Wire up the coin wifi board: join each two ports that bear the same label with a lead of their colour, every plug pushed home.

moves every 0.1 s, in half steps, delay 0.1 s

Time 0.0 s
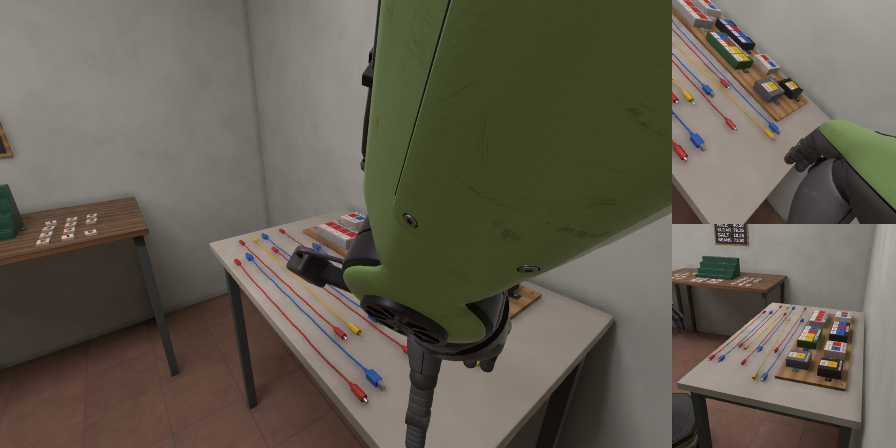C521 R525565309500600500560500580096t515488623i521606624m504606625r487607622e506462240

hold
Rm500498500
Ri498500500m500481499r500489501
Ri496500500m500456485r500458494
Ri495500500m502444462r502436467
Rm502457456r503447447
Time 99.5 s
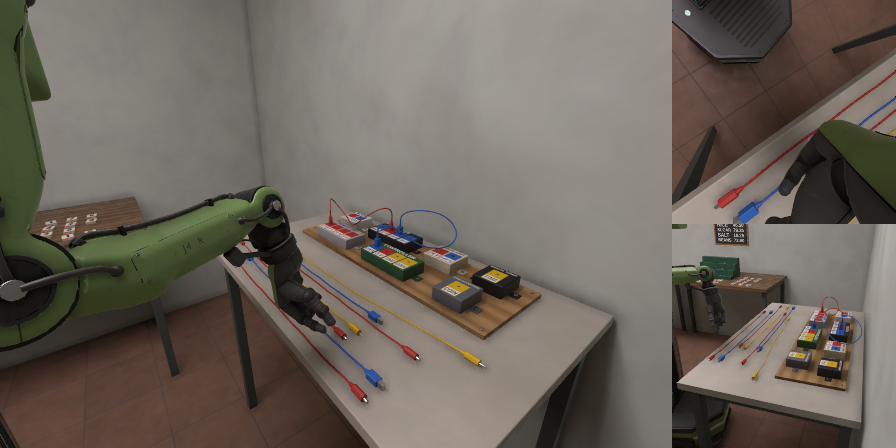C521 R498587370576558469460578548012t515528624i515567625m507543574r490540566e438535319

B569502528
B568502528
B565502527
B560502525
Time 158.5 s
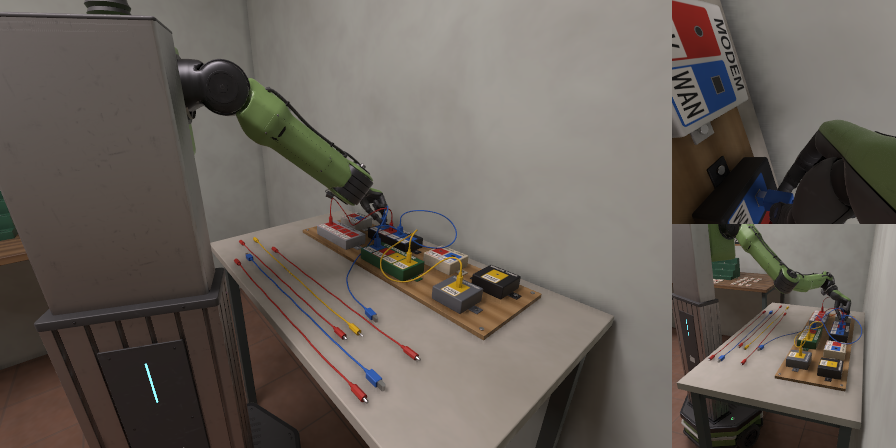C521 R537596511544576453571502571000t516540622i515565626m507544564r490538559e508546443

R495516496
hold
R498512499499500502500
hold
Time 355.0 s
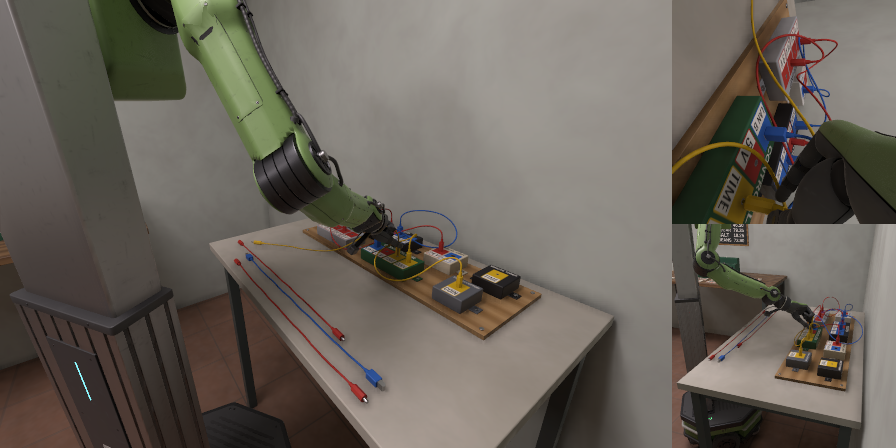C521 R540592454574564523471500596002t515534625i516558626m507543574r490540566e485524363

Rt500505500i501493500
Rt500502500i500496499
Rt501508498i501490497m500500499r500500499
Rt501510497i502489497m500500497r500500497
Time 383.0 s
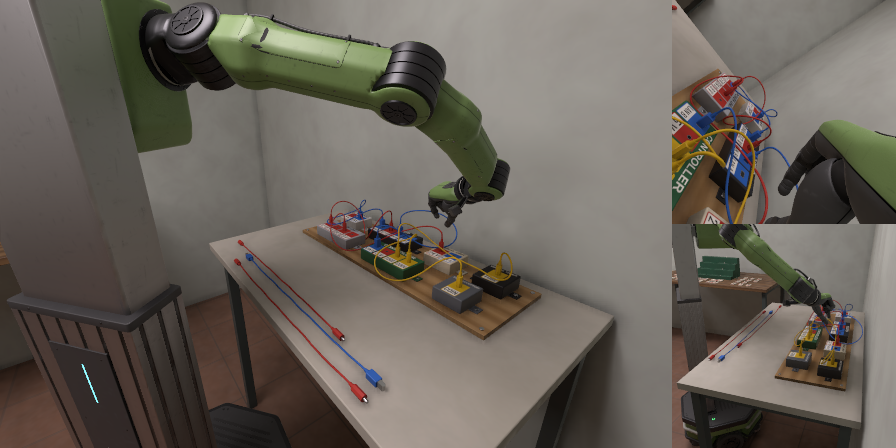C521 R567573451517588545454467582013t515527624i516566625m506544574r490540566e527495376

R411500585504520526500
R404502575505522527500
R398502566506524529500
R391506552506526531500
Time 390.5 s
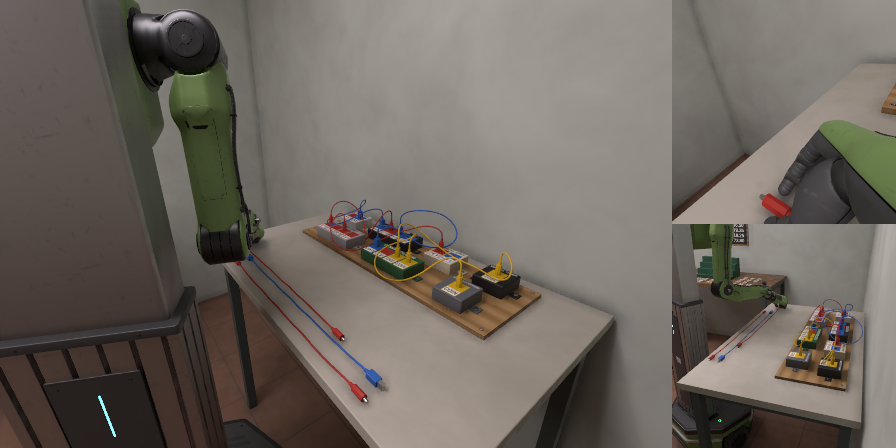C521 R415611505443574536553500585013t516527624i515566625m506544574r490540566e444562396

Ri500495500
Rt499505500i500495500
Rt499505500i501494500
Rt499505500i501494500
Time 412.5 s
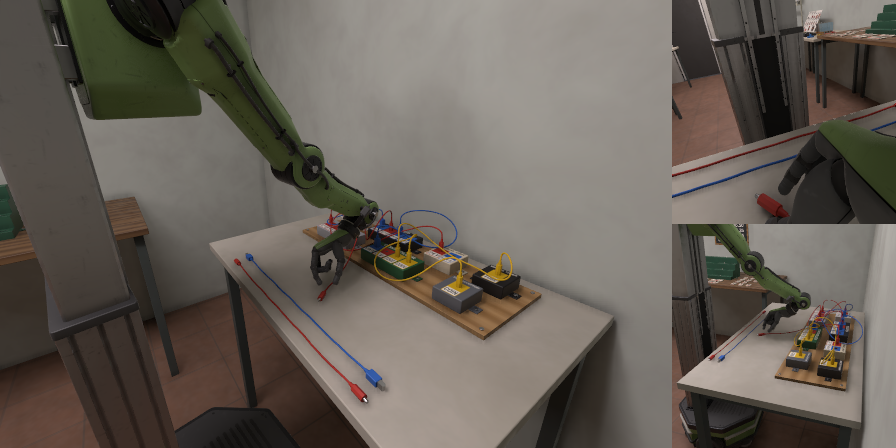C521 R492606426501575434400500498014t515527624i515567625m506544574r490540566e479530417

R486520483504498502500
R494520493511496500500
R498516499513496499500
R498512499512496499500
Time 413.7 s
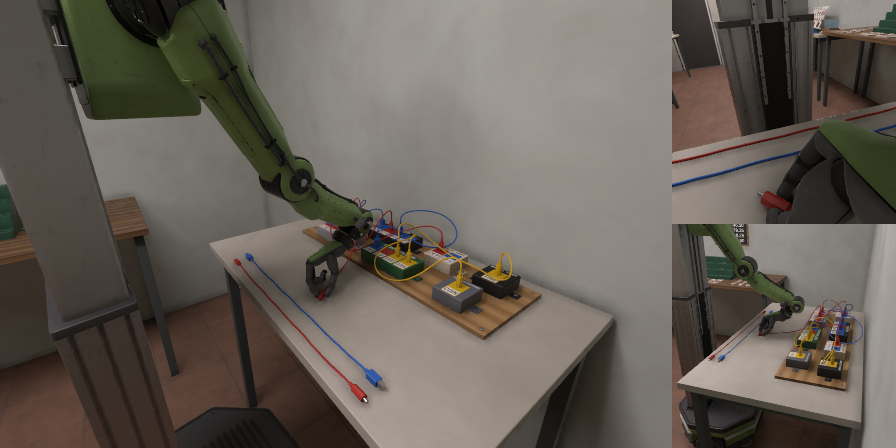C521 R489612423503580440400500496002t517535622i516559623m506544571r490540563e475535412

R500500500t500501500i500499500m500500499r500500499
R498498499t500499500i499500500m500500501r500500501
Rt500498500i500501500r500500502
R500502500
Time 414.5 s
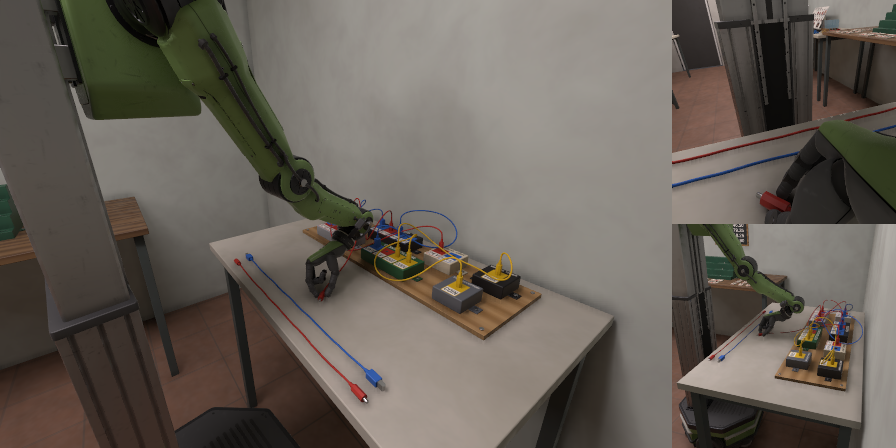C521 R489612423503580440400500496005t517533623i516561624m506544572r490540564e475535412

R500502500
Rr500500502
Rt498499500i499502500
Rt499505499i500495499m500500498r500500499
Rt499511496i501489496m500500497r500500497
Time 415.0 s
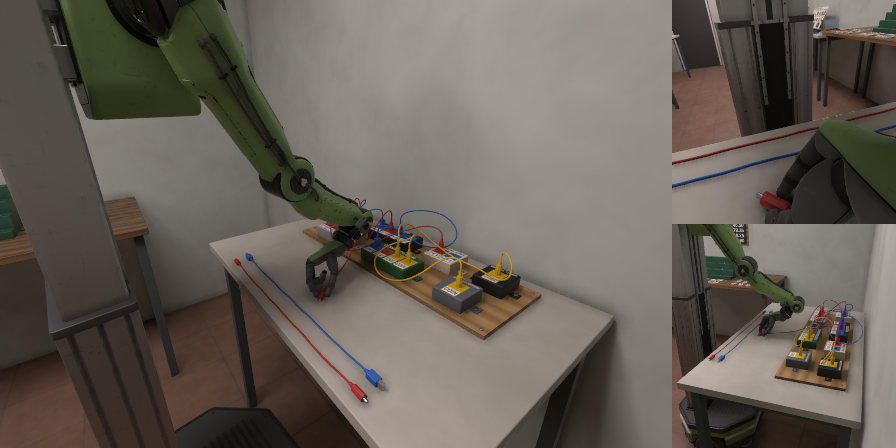C521 R489612423503580440400500496004t517533624i516561624m507544574r490540566e475535412

Rt500514495i502487495
Rt500514495i502487495m500500497r500500497
Ri502488496m500500497r500500497
Rm500500497
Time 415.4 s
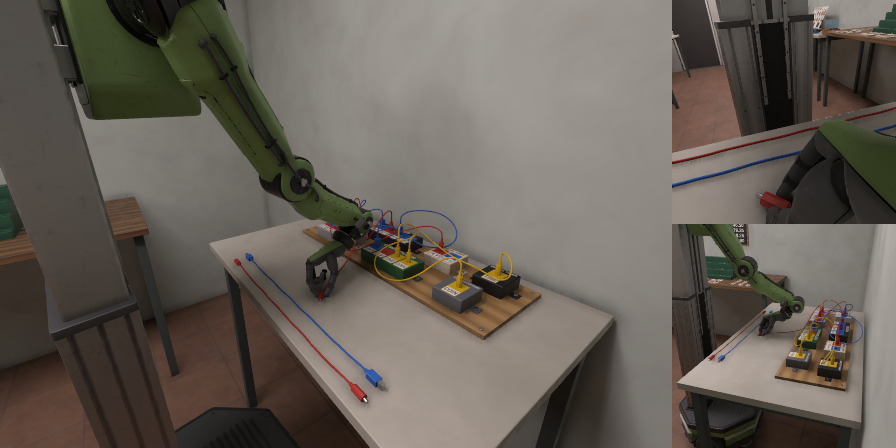C521 R489612423503580440400500496001t517536623i516559624m507544571r490540562e475535412

Rm500500497r500500497
hold
Rm500500497r500501497
hold
Rm500500497r500501498
hold
Rt499513496m500501497r500501499
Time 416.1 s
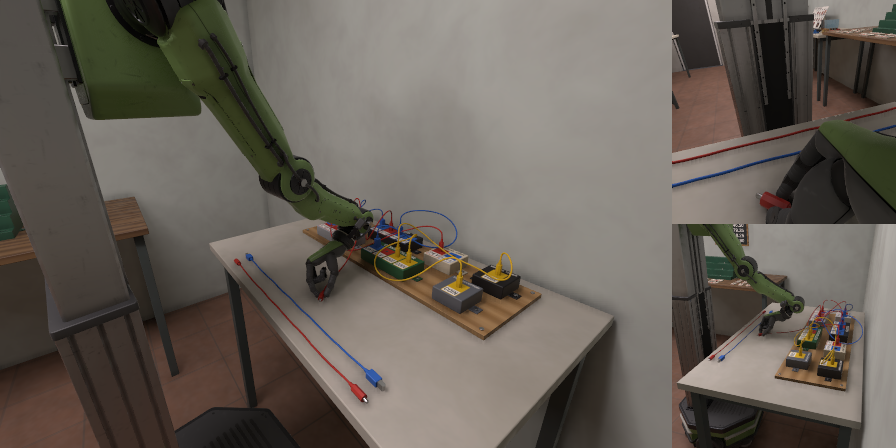C521 R489612423503580440400500496001t517536623i516559624m507545563r490542557e475535412

Rr500498501
Rr500498501
hold
Rr500498501
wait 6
R500494500496502500500
R506484505491504500500
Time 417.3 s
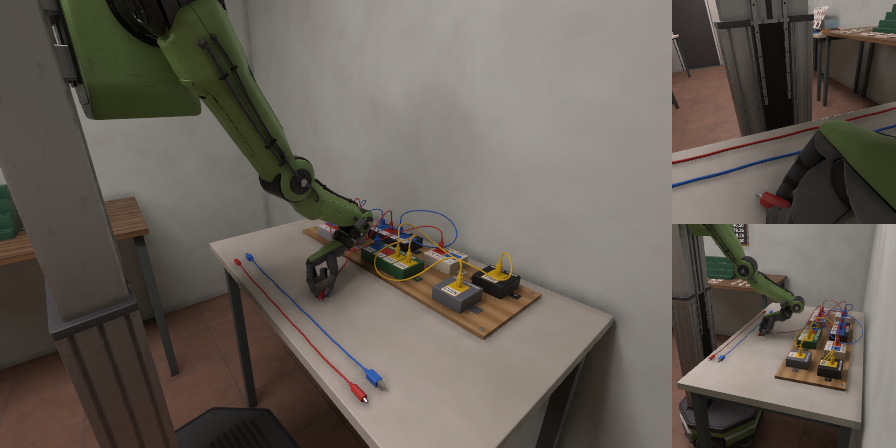C521 R489611423502579439400500496001t516536623i516559624m507545563r490538559e475534413

R539464531496506494500
R571448556506506483500
R590442567513508475500
R591448561516510470500
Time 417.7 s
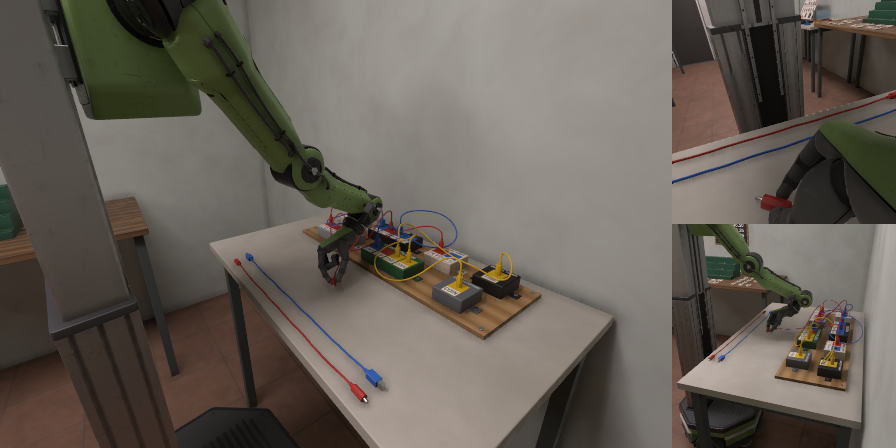C521 R499603431507580440400508500001t515536623i516559624m507545563r490538559e480530417

R574474536522512466500
R548504506525512463500
R522518481525512465500
R507514470524512467500
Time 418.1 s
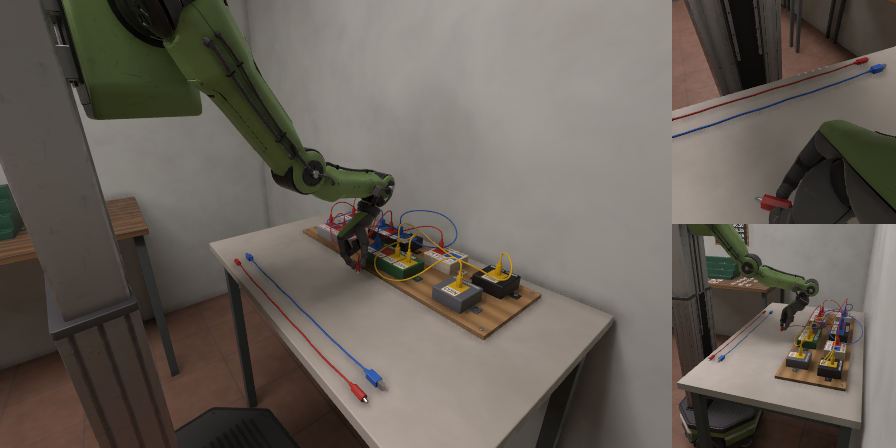C521 R514600437525585454407534513001t514536623i516559624m507545563r490538559e478534411

R503500469525510465500
R511482472527510464500
R520460480530510459500
R527446484535512452500
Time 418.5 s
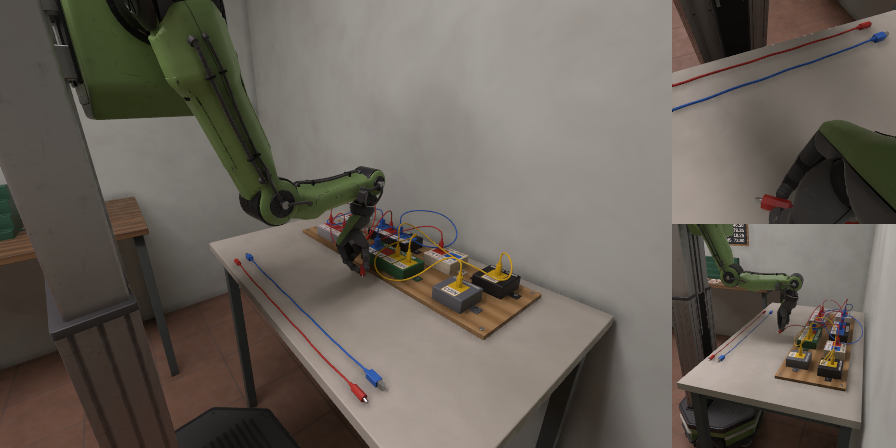C521 R516597432545584468421553529001t514536623i516559624m507545563r490538559e465544395

R530442478540514446500
R527444469544516441500
R518440460547514440500
R510440454543512445500
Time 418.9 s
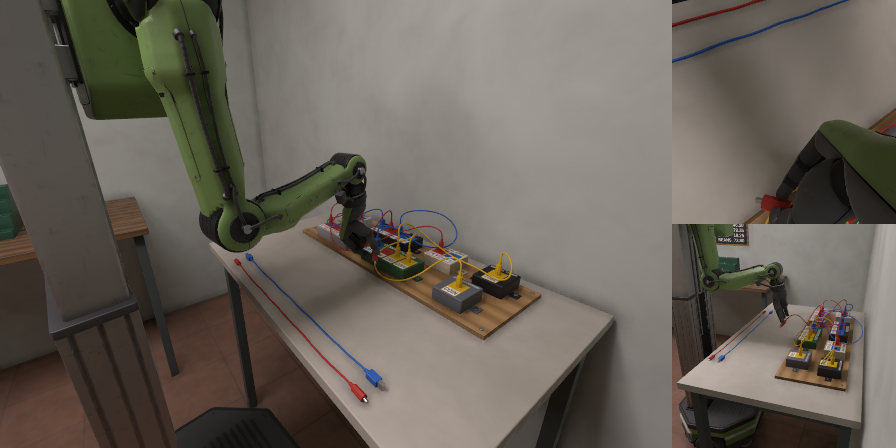C521 R522586428570569484446566552001t514536623i516559624m507545563r490538559e455547381

R505460469527506464500
R503484488511502485500
hold
hold
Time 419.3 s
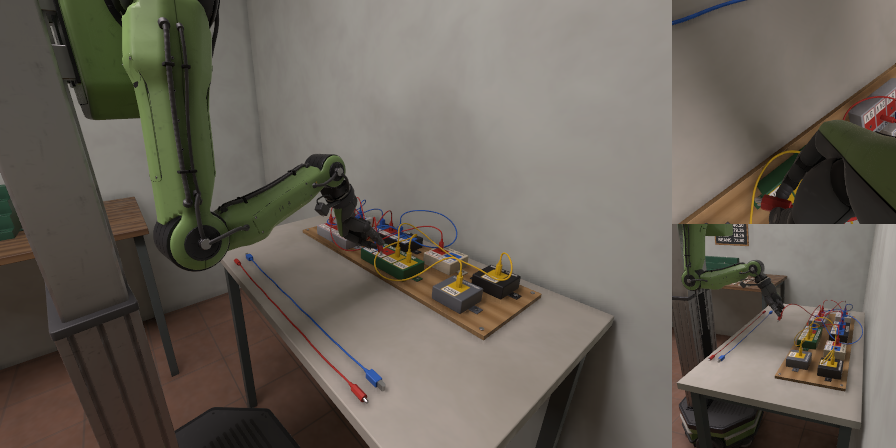C521 R523578423583555491463566566001t514536623i516559624m507545563r490538559e444547364

hold
hold
R499500497
hold
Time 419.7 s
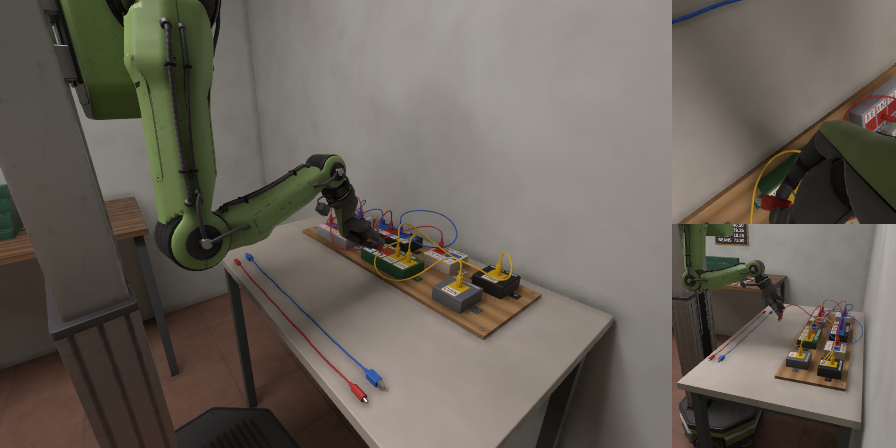C521 R523578423583555491463566565001t514536623i516559624m507545563r490538559e445547364

R500502500
hold
hold
hold
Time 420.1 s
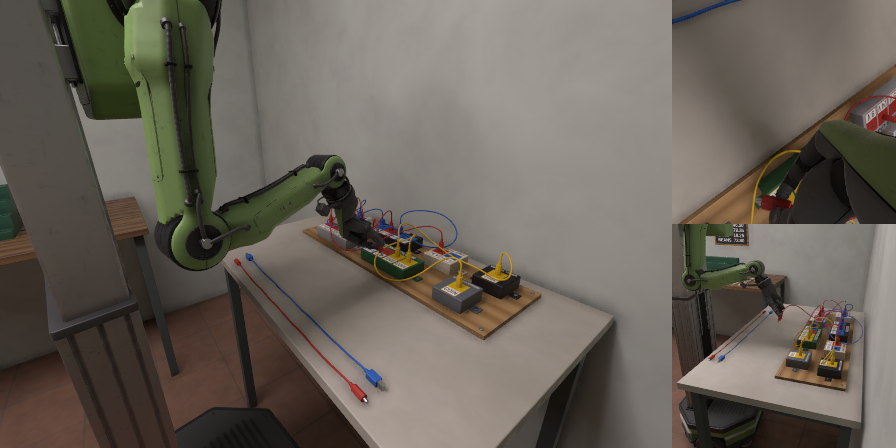C521 R523578423583555491463566565001t514536623i516559624m507545563r490538559e445547364

B500500502
B500500509
B500500520
B500500532
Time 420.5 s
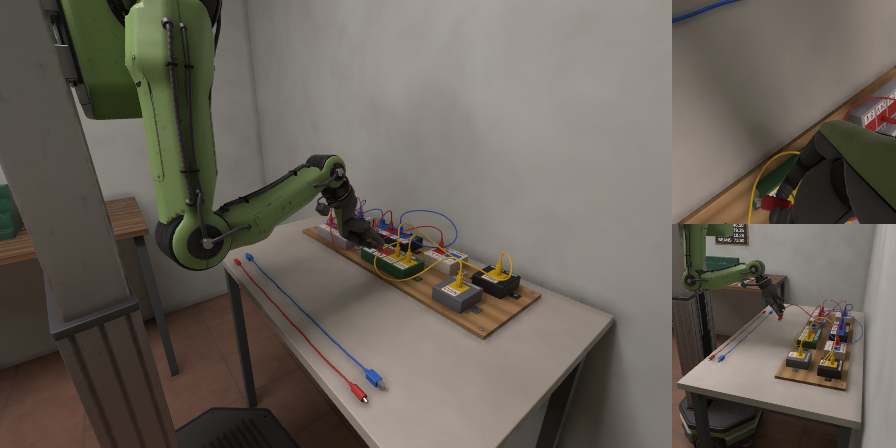C521 R523578424583555492462566565001t514536623i516559624m507545563r490538559e445547364

R499500502 B500500542
B500500551
R499500502 B500500558
B500500565
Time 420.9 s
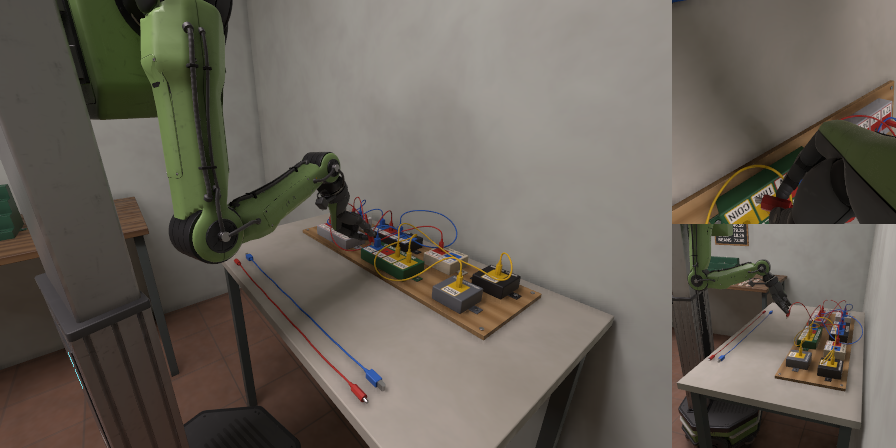C521 R517578442583555505452566558001t514536623i516559624m507545563r490538559e449547371

R499500502 B500500571
B500500577
B500500580
B500500582
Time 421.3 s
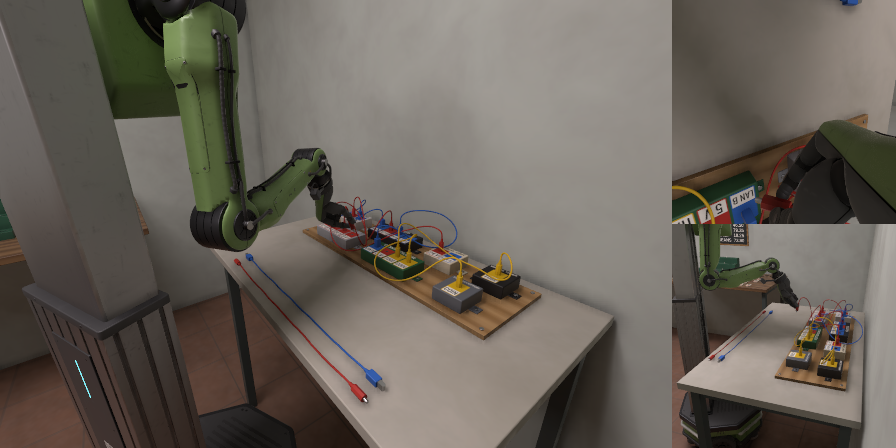C521 R504579466580556523441566546001t514536623i516559624m507545563r490538559e453547381

B500500582
B500500581
B500500578
B500500575
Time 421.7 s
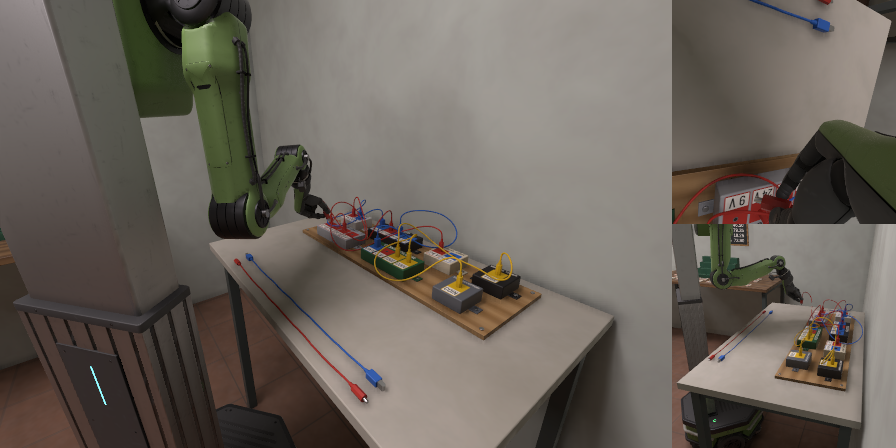C521 R485579487572556542431566531001t514536623i516559624m507545563r490538559e456547393

B500500570
B500500563
B500500555
B500500546
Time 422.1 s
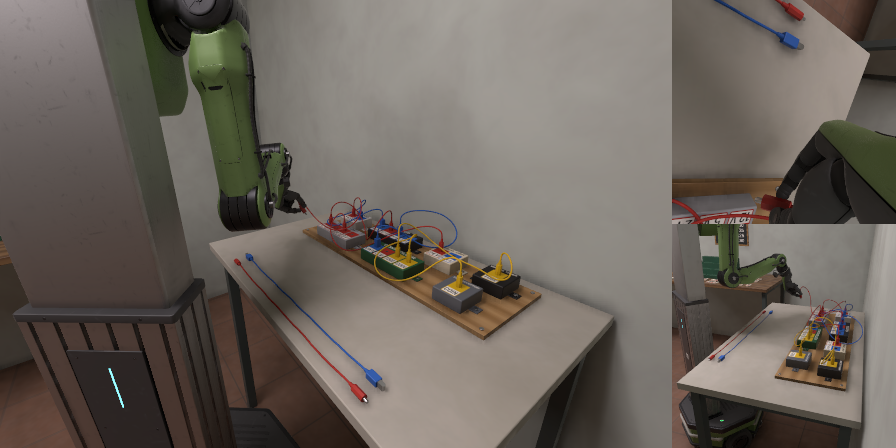C521 R468579499564556553427566519001t514536623i516559624m507545563r490538559e455547401

B500500537
B500500527
B500500517
R501500498
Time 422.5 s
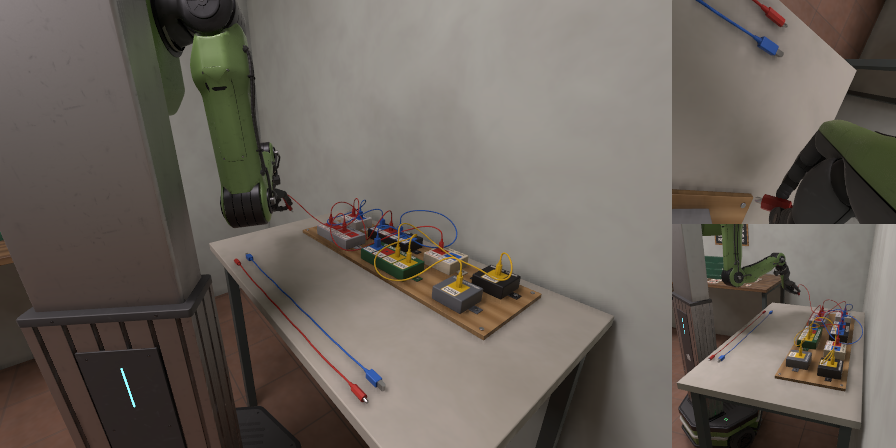C521 R456579505558555560426566511001t514536623i516559624m507545563r490538559e454547407

hold
hold
hold
hold
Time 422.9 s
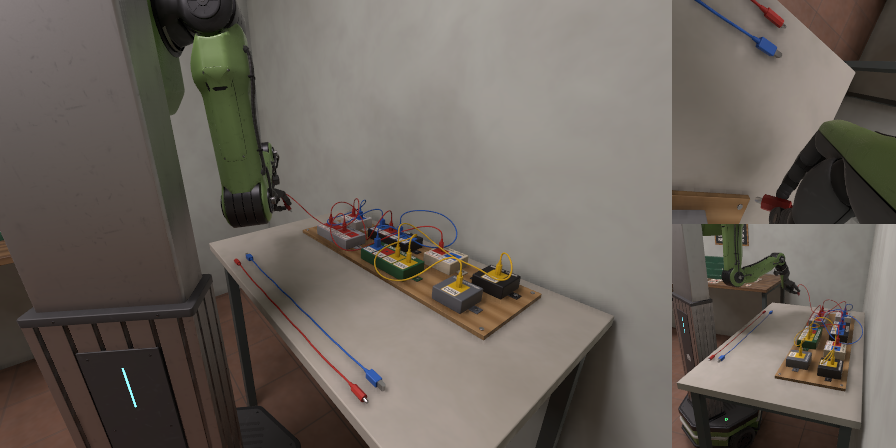C521 R457579505558555560426566511001t514536623i516559624m507545563r490538559e454547407

R527500493507508499500
R560498483516516499500
R592490472527520499500
R611480465532520501500
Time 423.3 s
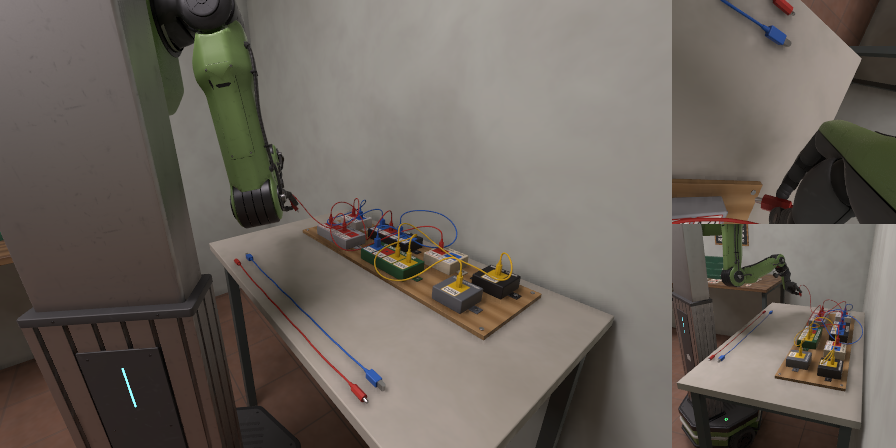C521 R468578502564549560428565525001t514536623i516559624m507545563r490538559e467543399

R613480464528514506500
R608488470520508509500
R605498477512504512500
R605506486506504516500
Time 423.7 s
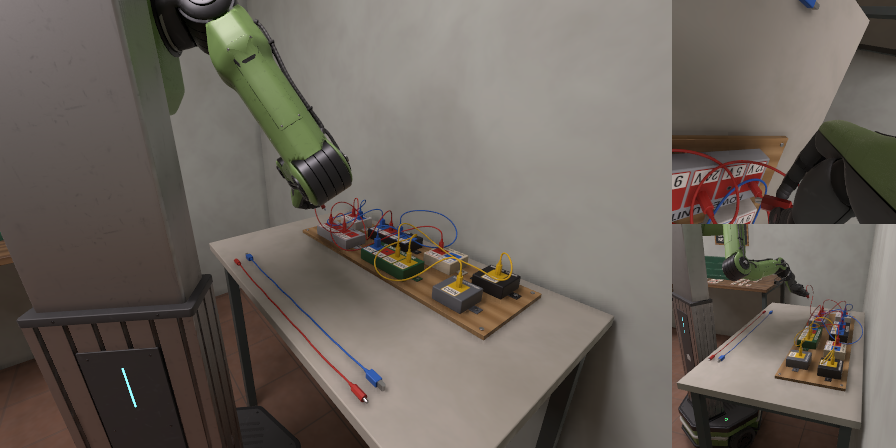C521 R491575495566543562426555540001t514536623i516559624m507545563r490538559e502523391

R604520494503504523500
R595534499503502532500
R567544497509500539500
R536548494515500544500
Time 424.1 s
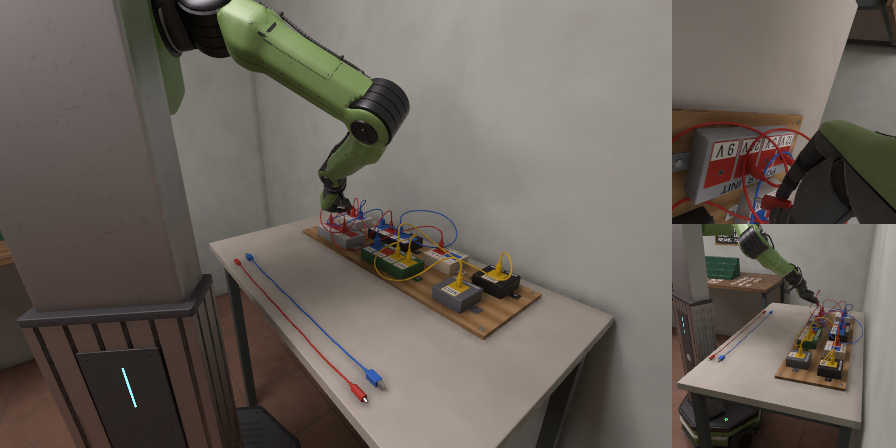C521 R510582494555554563417536542001t514536623i516559624m507545563r490538559e519503398

R514552493523504546500
R502550495527506543500
R497532497518504528500
R497510501508502510500
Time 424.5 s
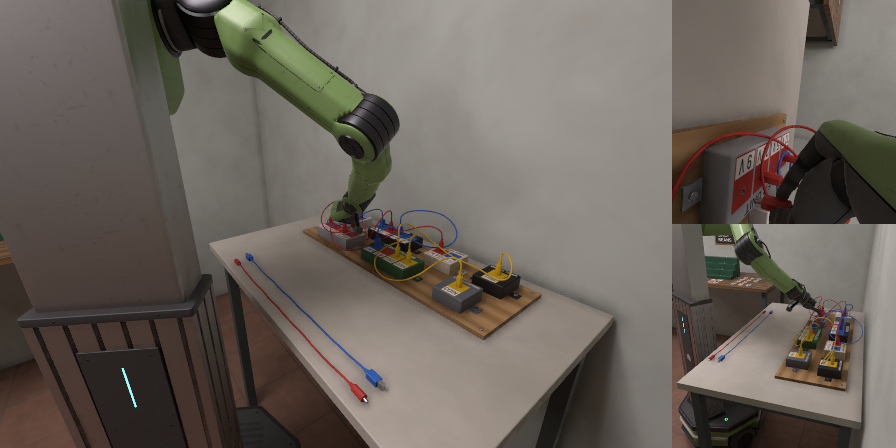C521 R511591493542558570412506548001t514536623i516559624m507545563r490538559e514511395

hold
hold
hold
hold
R498498499500500500500
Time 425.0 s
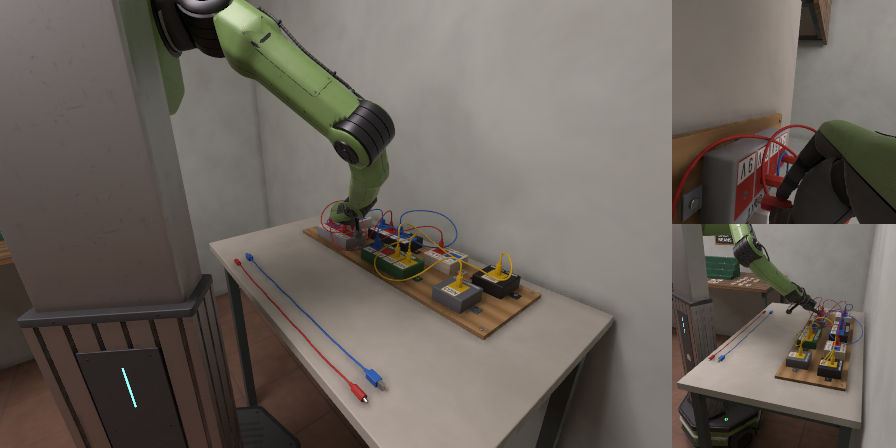C521 R511592493541558571412503548001t514536623i516559624m507545563r490538559e512513394

R497498501
hold
hold
hold
R498502504497506501500
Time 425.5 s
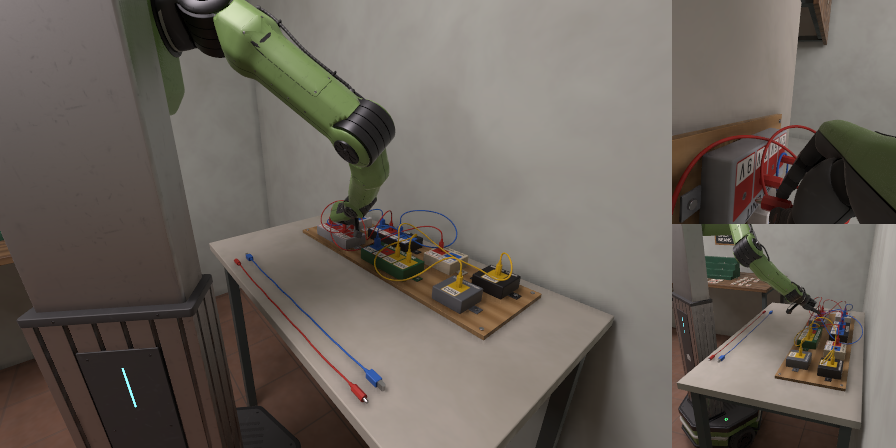C521 R511591493541558571412503548001t514536623i516559624m507545563r490538559e512513394

R497504507495512502500
R496508509495512502500
R498510505497510501500
R499508502499506502500
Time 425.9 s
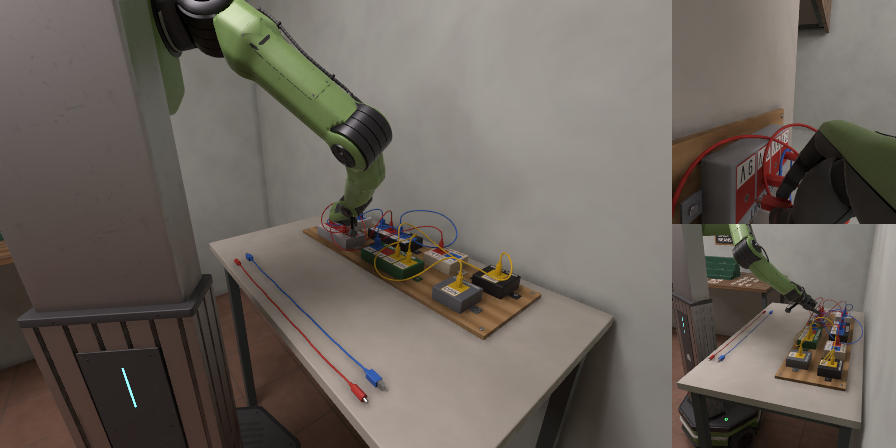C521 R510593494545560566416504554001t514536623i516559624m507545563r490538559e511514395

R500502500
hold
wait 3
R500502500500502500500
R500506500498504499500
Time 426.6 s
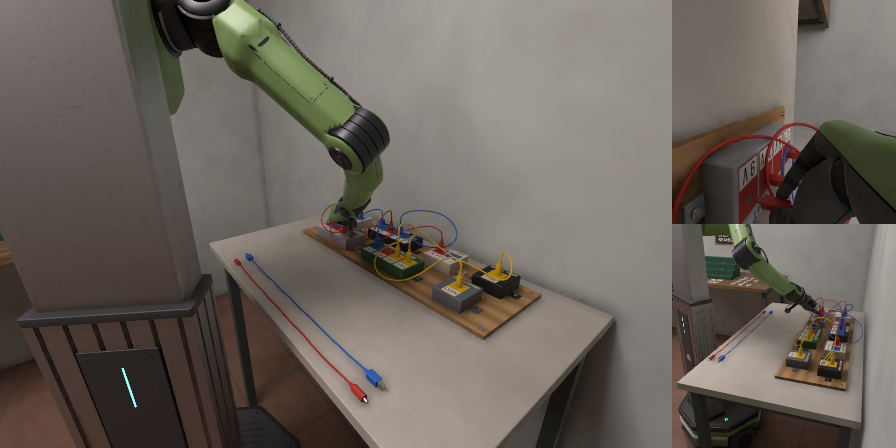C521 R511593494546561565417503555001t514536623i516559624m507545563r490538559e510516395

R498508499
R497508501500504500500
R499508502
hold
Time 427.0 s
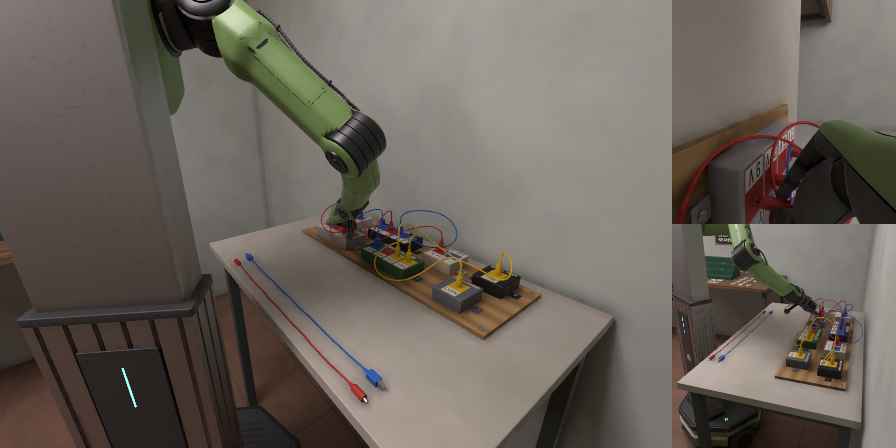C521 R510595494548561563418504558001t514536623i516559624m507545563r490538559e508518394

R501506498
R503508497500502500500
R503508497
R503508497
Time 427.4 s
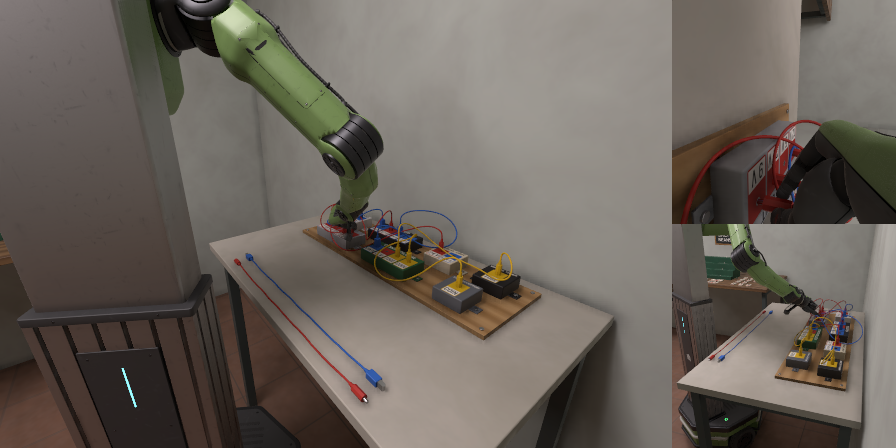C521 R511596494548561563419503558001t513537623i516559624m507545563r490538559e507519394

R503508497
hold
hold
hold
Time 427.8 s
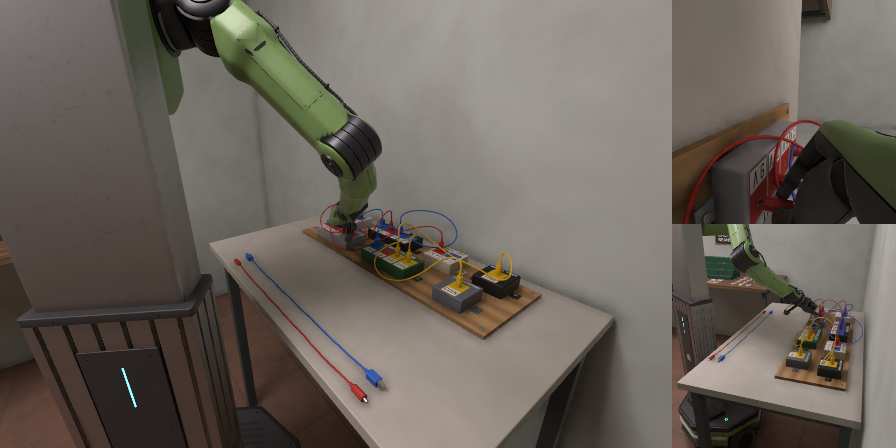C521 R510596494548560563419503558000t512537623i516559624m507545563r490538559e507519395

hold
R506506496
hold
hold
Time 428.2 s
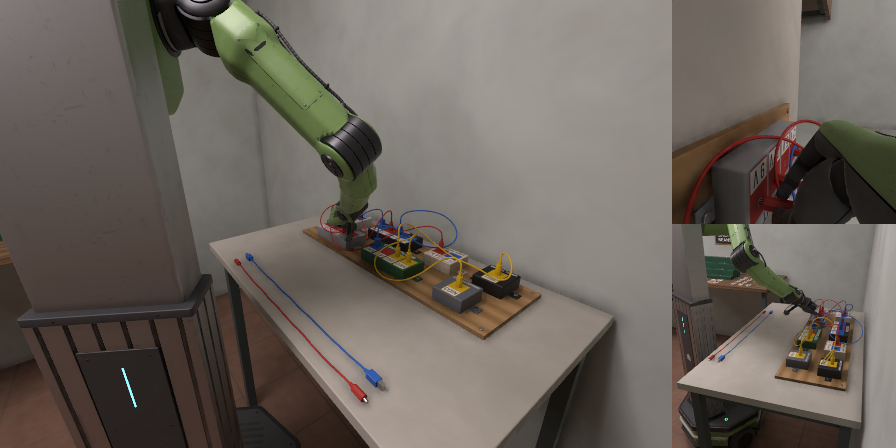C521 R511596494548560564419503558000t512537623i516559624m507545563r490538559e507519395

hold
hold
R501502498
R500496500500498500500
R501488498500494500500
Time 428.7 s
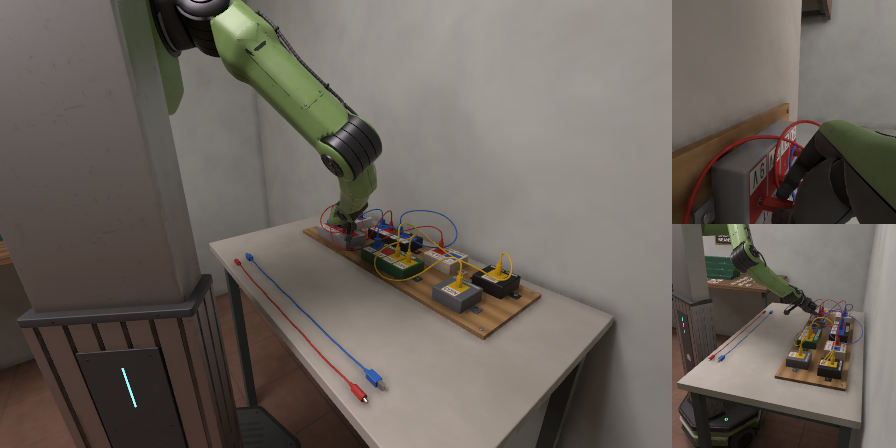C521 R510596494548561564419503558000t513537623i516559624m507545563r490538559e507519394

R501480498500492500500
R500484500500494500500
hold
hold
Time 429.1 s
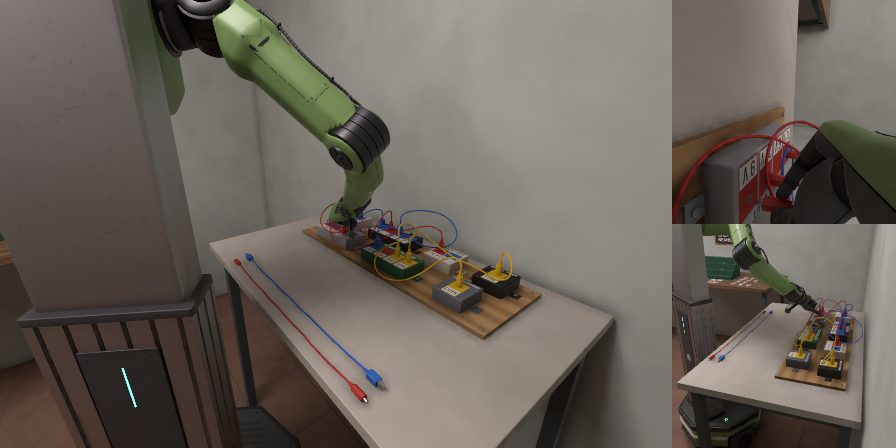C521 R510593494545561566416503555001t513537623i516559624m507545563r490538559e510515395

R500500500
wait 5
R500504500503500503500
R500506500505502509500
R500510500504504506500
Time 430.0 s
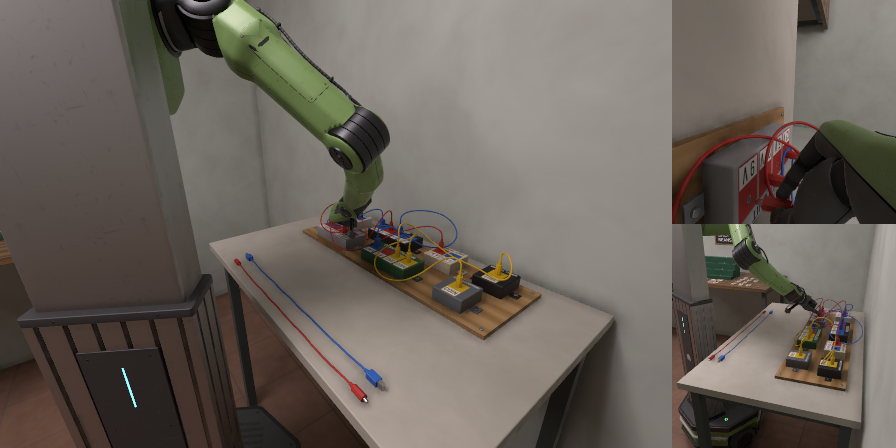C521 R511594494544561566416501555001t513537623i516559624m507545563r490538559e509516395

R500512500501504503500
R500508500500504500500
R500506500
R501506498
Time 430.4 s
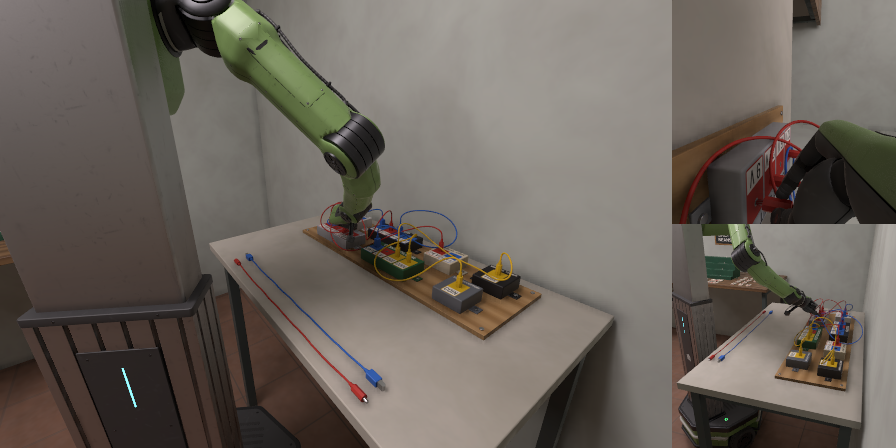C521 R511595494544561566418499557001t513537623i516559624m507545563r490538559e507518395

R503508499500502500500
R503510497
R504510495
R504508495498502499500
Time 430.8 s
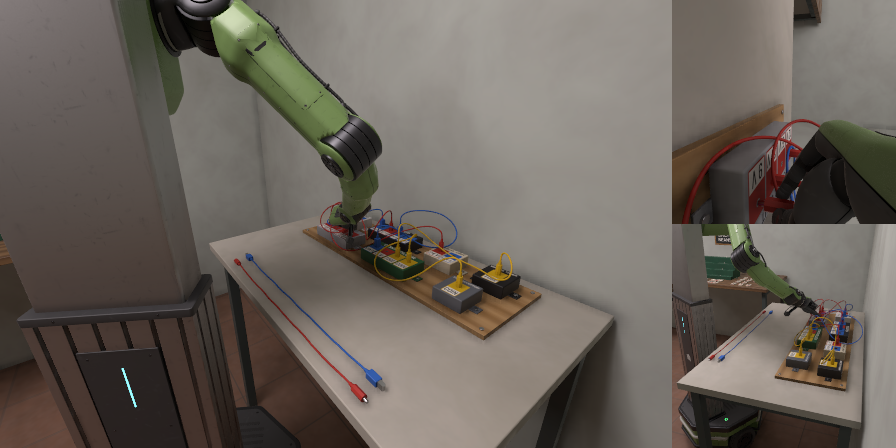C521 R511596494545560566418498558000t512537623i516559624m507545563r490538559e506519395

hold
hold
hold
R503506497
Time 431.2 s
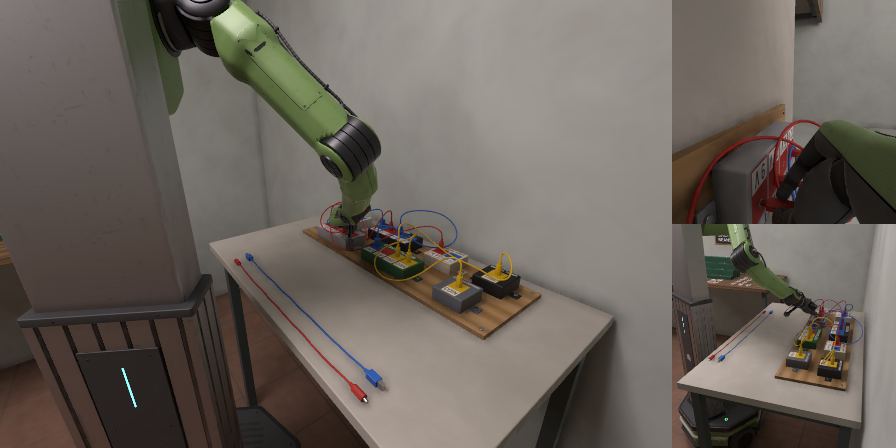C521 R511597494545560566418499558000t512537623i516559624m507545563r490538559e506519395

R503504499
R499496502500498500500
R497486501502496501500
R498484499502494501500
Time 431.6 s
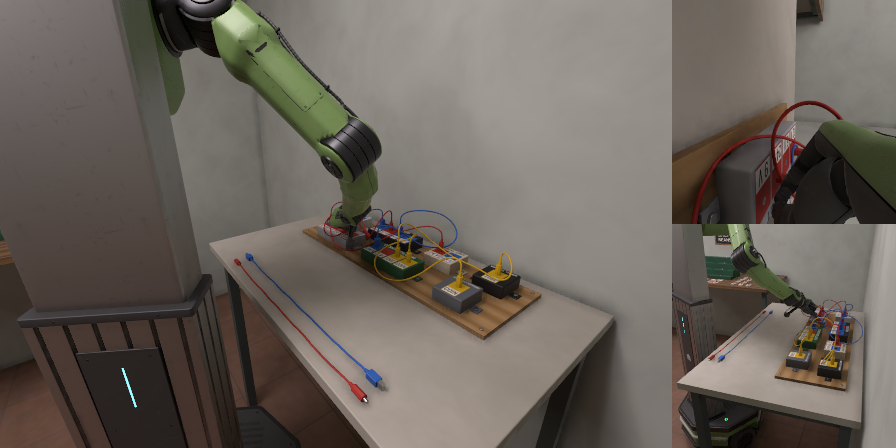C521 R511597494545561566418499557000t514542621i517553622m507545562r490538559e507519395

hold
hold
R504490495500494500500t501496501i499504501m500499505r500501504
R508478488497488501500t500485503i498513503m499498512r500502507
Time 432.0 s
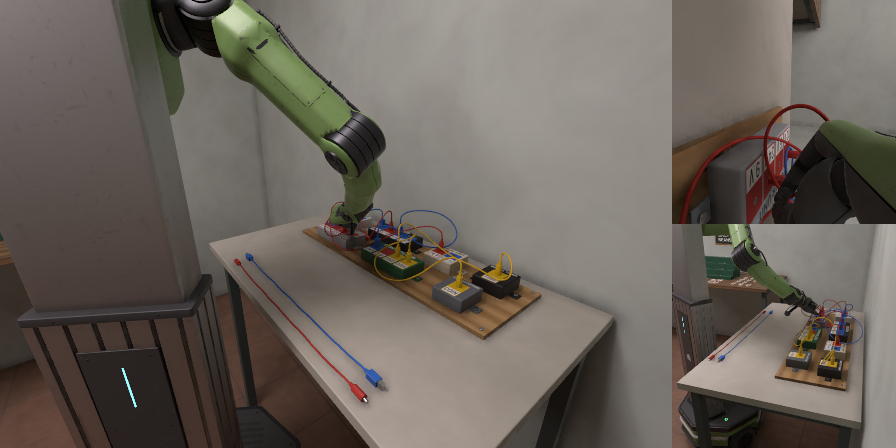C521 R511595494543560567417498556000t515542621i517553622m507545562r490538559e508518395

R509464480495478502500
R511456476494472504500
R512452479483474508500
R510456483472482514500r500500501
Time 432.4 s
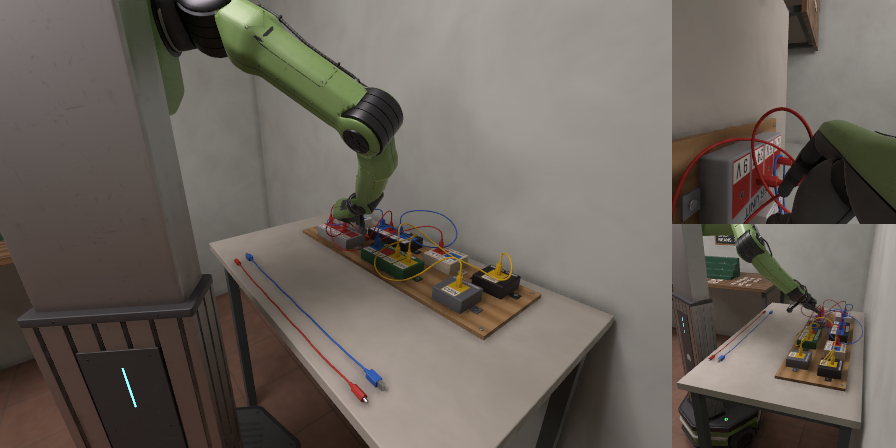C521 R512588491533563571410498543010t515529624i515565625m506543574r490540565e517506396

R508458486466484513500
R510462492467484509500
R521470512471496500500
R529478528477510492500
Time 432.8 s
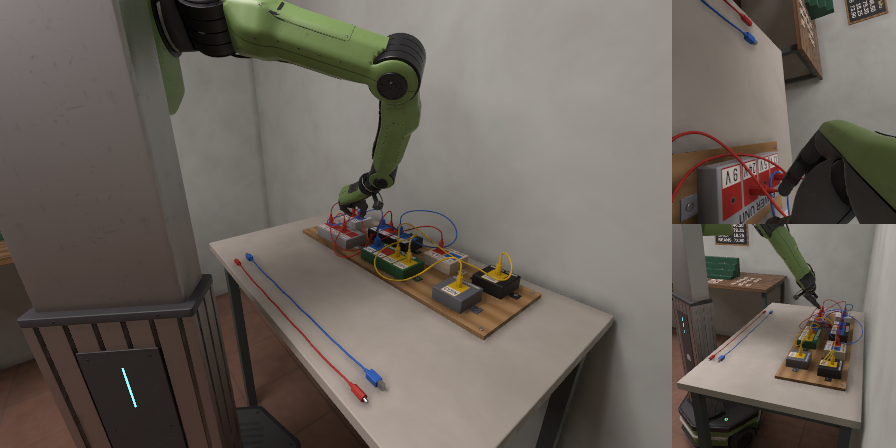C521 R514580487518581556405500531012t515527624i515566625m506543574r490540566e530481412

R520488524488510492500
hold
hold
hold
